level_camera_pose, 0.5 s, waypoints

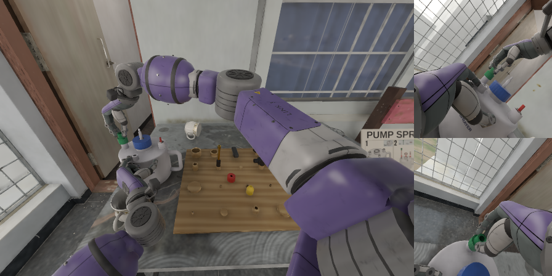R -313 243 447, -3 100 -2, -94 -3 34, 14, tips 15 30 124, 24 58 125, 6 60 125, -10 43 56. L -216 311 375, 8 13 99, 98 19 -10, 41, tips 16 -10 125, 16 -87 125, 6 -44 72, -10 -40 64. Base. Head -48 31. Camera 443, 0 51 86, 100 0 0
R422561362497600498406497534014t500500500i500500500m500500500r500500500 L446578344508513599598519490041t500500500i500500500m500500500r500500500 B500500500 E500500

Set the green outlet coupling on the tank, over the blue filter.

R422561362496600501451497587000t502515496i498492497m500492496r500499501 L446578344508513599598519490038t500499500i499502500m500500499
